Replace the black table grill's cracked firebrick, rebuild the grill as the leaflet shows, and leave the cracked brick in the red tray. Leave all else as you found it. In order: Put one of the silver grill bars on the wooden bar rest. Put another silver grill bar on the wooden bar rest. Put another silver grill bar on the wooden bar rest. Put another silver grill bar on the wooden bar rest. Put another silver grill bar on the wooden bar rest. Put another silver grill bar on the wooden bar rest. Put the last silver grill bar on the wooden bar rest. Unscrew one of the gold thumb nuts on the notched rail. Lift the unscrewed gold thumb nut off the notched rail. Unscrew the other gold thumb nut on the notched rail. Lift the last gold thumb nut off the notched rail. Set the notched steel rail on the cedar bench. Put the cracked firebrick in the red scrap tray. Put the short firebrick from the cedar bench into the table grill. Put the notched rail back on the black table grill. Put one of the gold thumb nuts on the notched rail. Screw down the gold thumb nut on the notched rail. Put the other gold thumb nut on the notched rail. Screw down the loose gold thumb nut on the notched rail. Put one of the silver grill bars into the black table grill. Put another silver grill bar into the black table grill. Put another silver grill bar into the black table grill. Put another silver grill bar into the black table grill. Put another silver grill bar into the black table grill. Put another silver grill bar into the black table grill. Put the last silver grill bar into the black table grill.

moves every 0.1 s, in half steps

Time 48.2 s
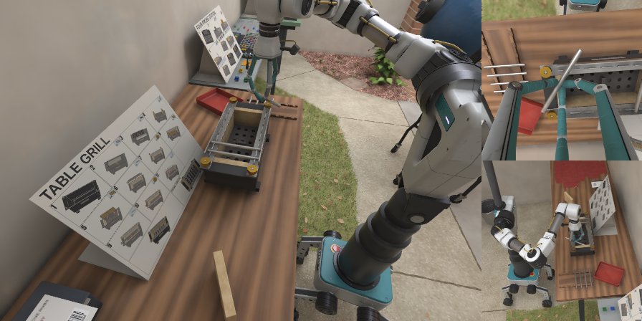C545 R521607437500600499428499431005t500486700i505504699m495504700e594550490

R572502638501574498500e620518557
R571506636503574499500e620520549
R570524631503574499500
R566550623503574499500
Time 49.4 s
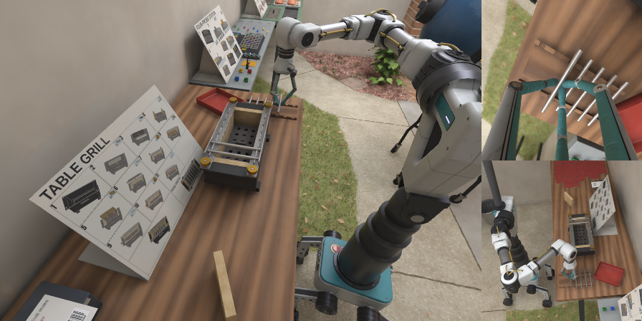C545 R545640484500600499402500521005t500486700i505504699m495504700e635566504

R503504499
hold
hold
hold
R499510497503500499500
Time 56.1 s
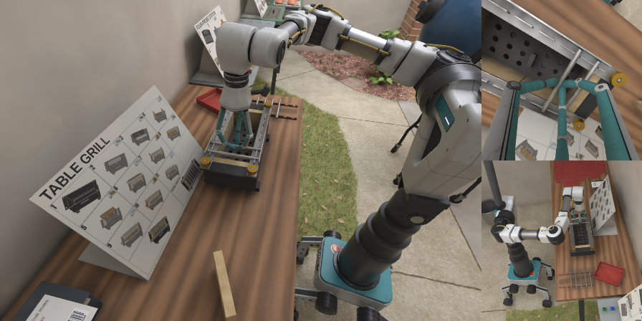C545 R499619386500600500479500402006t500485699i506504699m495504699e558554456

R503472497
R503454497
R504444499
R513440517
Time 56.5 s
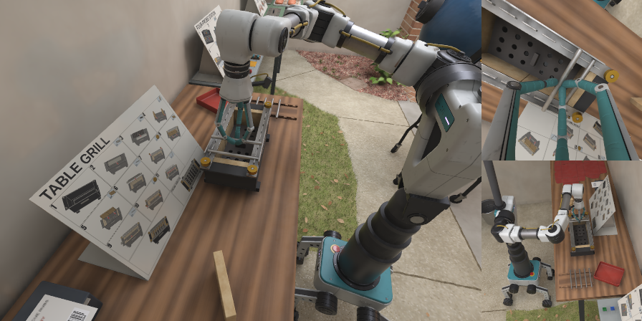C545 R499613386500600500479500402006t500485699i506504699m495504699e558551455

R525442543500506500500e530472536
R548460581500520500500e556478575
R567478615500536500500e578492602
R581496637501552498500e596504617
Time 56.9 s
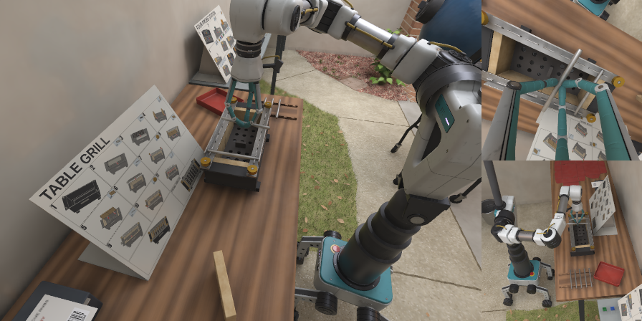C545 R505606397500600500470500405006t500485699i506504699m495504699e566547466

R584500647501564498500e609506617
R588502646501570498500e618508610
R589502644501572498500e626512600
R586502645501572498500e634512590
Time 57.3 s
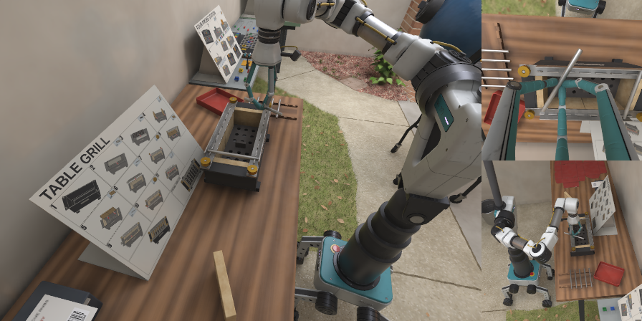C545 R520606423500600499436499423006t500485699i506504699m495504699e586549485

R586502645501572498500
R586502645501574498500
R585506643501574498500
R584518640501574498500
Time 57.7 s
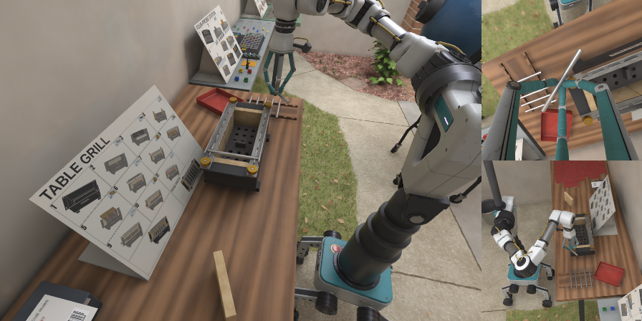C545 R536607452500600499407499463006t500485699i506504699m495504699e610552498

R581538635501572498500e633538539
R572572621501572498500
R561602604503570499500
R552620586503560499500
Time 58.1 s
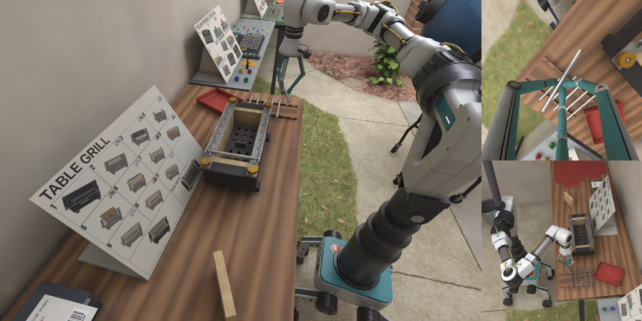C545 R546618470500600499400500499006t500485699i506504699m495504699e631559504

R546620574503546499500
R536602553502528501500
R524578534502514501500
R513548517
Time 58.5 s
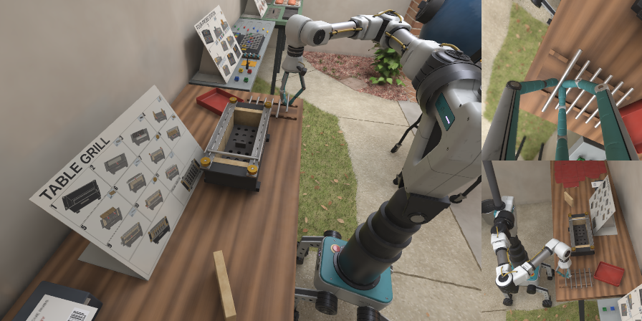C545 R553638482500600499402500520006t500485699i506504699m495504699e642567505

R504522506
hold
hold
hold
R501510498503500499500
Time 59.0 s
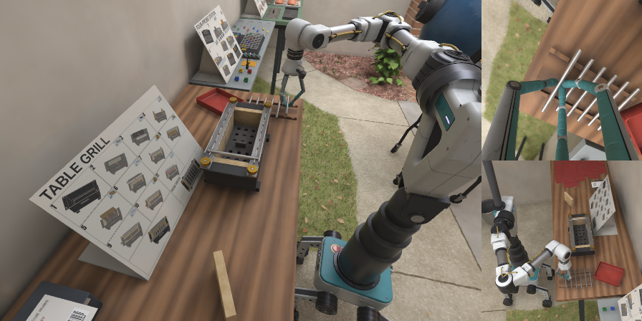C545 R553640482500600500402500521006t500485699i506504699m495504699e642568505

R501524498504502499500
R499534497504502499500
R499532497
R501520498502500501500
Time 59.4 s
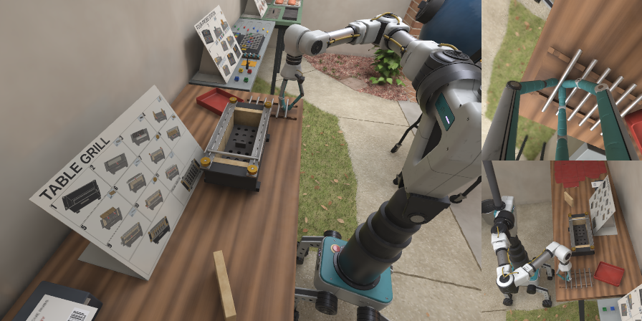C545 R553645483501600502402500521006t500485699i506504699m495504699e642569505

hold
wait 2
Rt500503499i497498499m502498499
Rt500499500i500500501m500500501
Ri501500500m499500500
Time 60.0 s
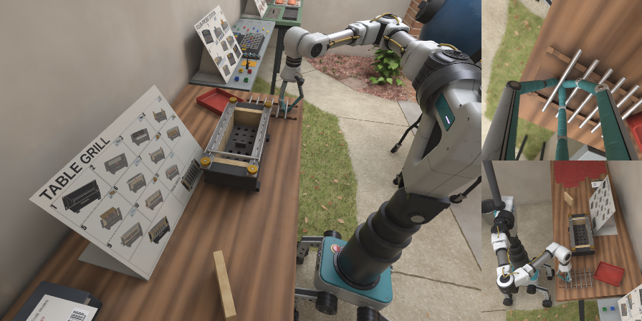C545 R553646483500600502402500521007t500484699i506505699m495505699e642569505

Rt500498500i502501500m499501500
R501496496t500498500i502501499m498501499
Rt500497500i503501500m497501500
Rt500496500i508504500m491504500
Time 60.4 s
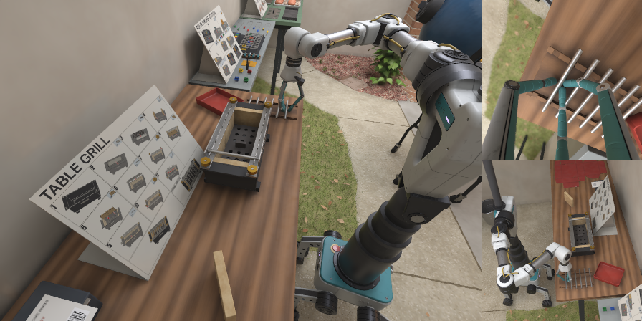C545 R553646483500600502402500521012t500481699i508506699m493506699e642569505

Rt500498500m491504500
R501492498t500501500
R501476498i502501500e500488500
R499456496
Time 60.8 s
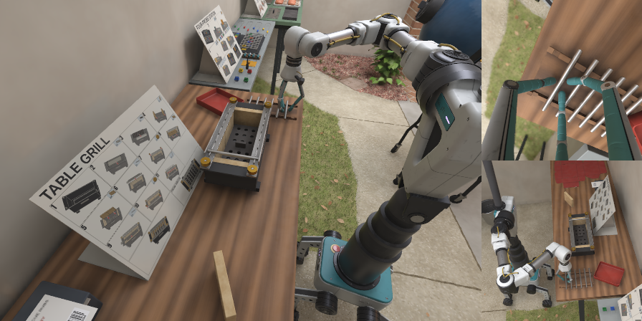C545 R553645483500600502402500521024t500481699i515510699m484510699e642569505

R495432485500498500500
R485416469500494500500
R470400441500482500500
R457392417500468500500
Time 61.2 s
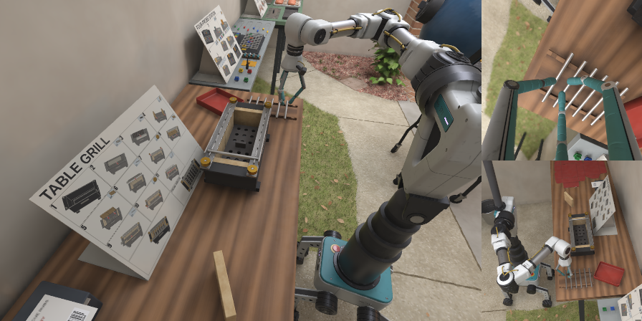C545 R552635480500600502402500519025t500481699i516510699m484510699e638565504

R449386399500452500500
R445388391498442499500
R440400381499436497500e392448474
R437418373499434497500e385448465
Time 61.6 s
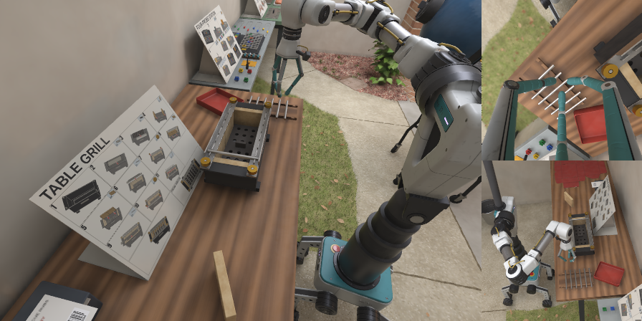C545 R543616464499600502400499492025t500481699i516510699m484510699e622557502

R431448361498432499500e381454458
R428472356498432499500
R425490352498432499500
R424496350497432501500
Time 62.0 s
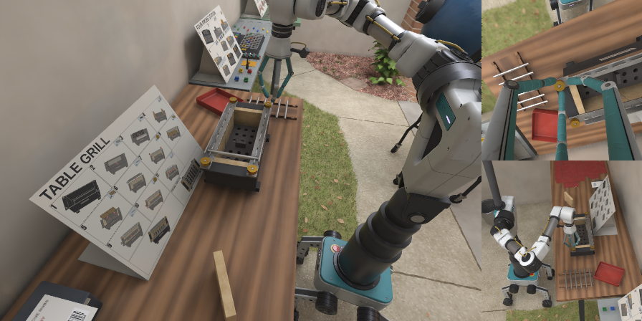C545 R531608441500600501411501453025t500481699i516510699m484510699e599550493

R424498350497432501500
R424496350497432501500e382494415
R424498350500434500500e385496406
R424496350499434502500e391496395
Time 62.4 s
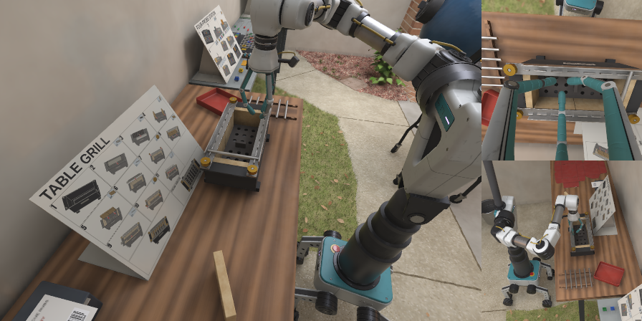C545 R516608413500600500441500419025t500481699i516510699m484510699e578548478

R425496348499436502500e398498387
R426500350497440501500e407504384
R429508358497452501500e418508384
R439524374499468502500
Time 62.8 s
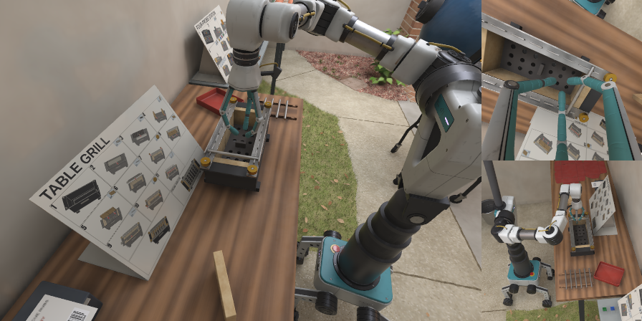C545 R504607390501600500469500405025t500481699i516510699m484510699e560548457

R457542412
R478554450499494502500
R492548480499498502500
R498536493
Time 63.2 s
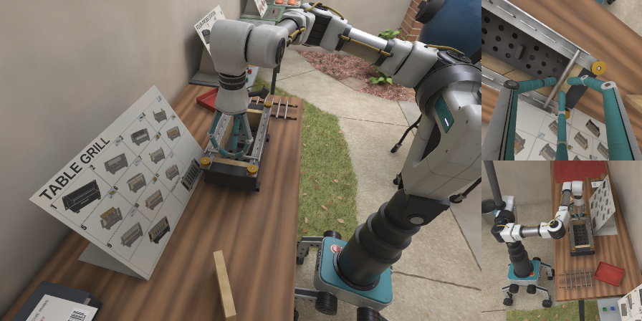C545 R497616376501600500479500402025t500481699i516510699m484510699e554552448

R501520496
hold
hold
R501500498
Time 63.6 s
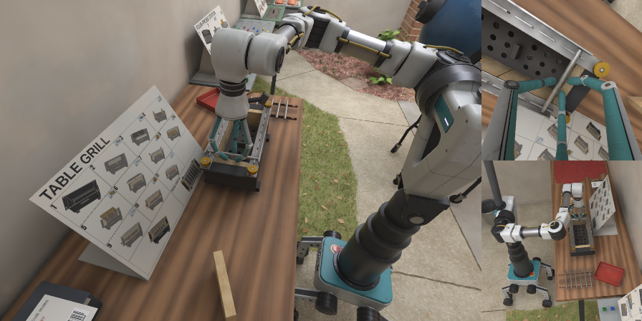C545 R497619376500600500480500402025t500481699i516510699m484510699e554554448

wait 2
Ri501500500m499500500
Rt500504500i497498500m503498500
hold
Rt500504500
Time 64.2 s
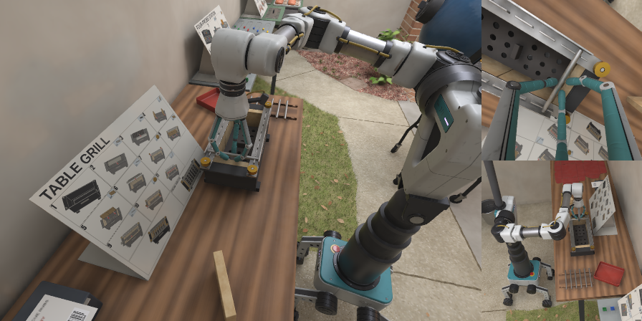C545 R497619376500600500479500402018t500484699i513508699m486508699e554554448

Rt500504500i497498500m503498500
Rt500504500m503498500
Rt500499500i497498500m503498500
Ri497498500m503498500
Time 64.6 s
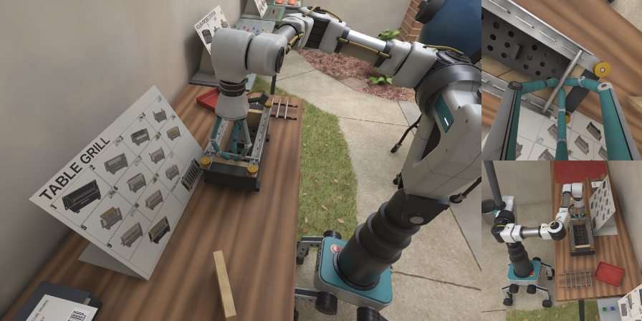C545 R497619376500600500479500402014t500485700i511506699m489506699e554554448

Ri497498500m504498500
Ri497498500m504498500
Ri496498500m504497500
Ri496497500m504497500
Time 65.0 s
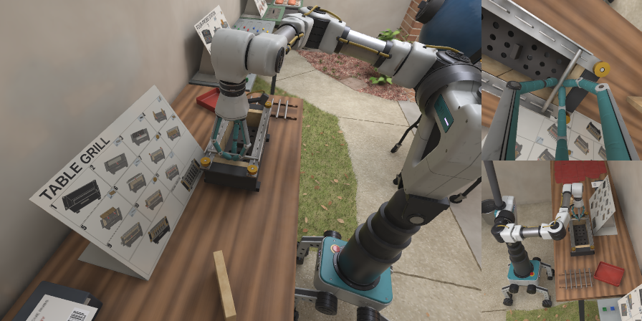C545 R497619376500600500479500402009t500484700i507505699m494504700e554554448

Ri496497500m504497500
Ri496497500m504497500
Rt500504499i496497498m505497498
Rt500506498i493496496m507495496
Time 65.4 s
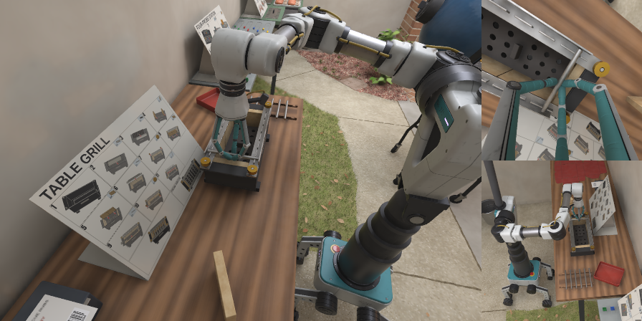C545 R497619376500600500479500402006t500484699i505504700m495504700e554554448

hold
Rt500507498i493495497m507495497
hold
hold
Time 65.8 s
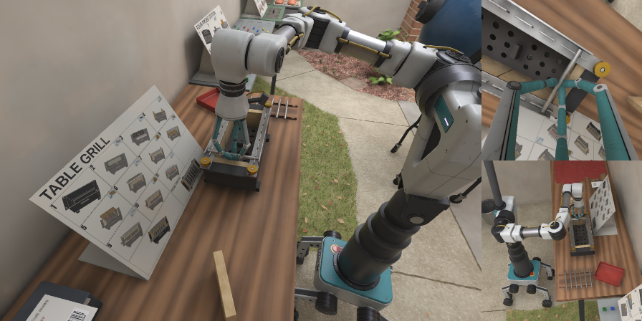C545 R497619376500600500479500402005t500485699i505504699m495503700e554554448

R501486498
R501472498
R501454496
R504444499
